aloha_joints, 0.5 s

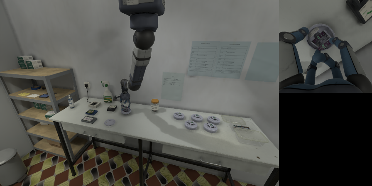R joints -40 23 60 1 -77 41, 350 287 82, 8 6 -99, 100 -5 8, 30, tips 0 -67 146, 26 0 153, 0 -21 94, -34 -1 155. Torso joints 642. Base. Camera -659 -171 693, 88 27 -40, 28 -96 -2
[-0.690, 0.407, 1.050, 0.013, -1.353, 0.720, 0.20, 0.000, -0.067, 0.146, 0.026, 0.000, 0.153, 0.000, -0.021, 0.094, -0.034, -0.001, 0.155, 0.642, 0.000, 0.000, 0.000]

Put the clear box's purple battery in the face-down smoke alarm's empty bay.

[-0.690, 0.546, 0.743, 0.006, -1.286, 0.728, 0.20, 0.000, -0.067, 0.147, 0.012, 0.000, 0.148, 0.000, -0.020, 0.094, -0.019, 0.000, 0.152, 0.641, 0.000, 0.000, 0.000]
